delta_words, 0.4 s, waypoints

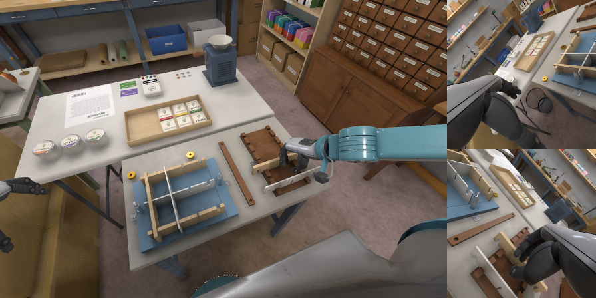R 206 498 328, 0 100 0, -55 0 84, 18, tips 15 30 124, 23 63 126, 7 63 126. L -418 404 138, -1 100 1, 3 1 -100, 96, tips 15 12 123, 21 -106 124, 4 -106 125. Base. Camera 622, 0 79 62, 100 0 0

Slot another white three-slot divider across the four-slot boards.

R right 55 down 34 away 7 cw 12 open 1t500500500i500500500m500500500 L right 0 B500500500
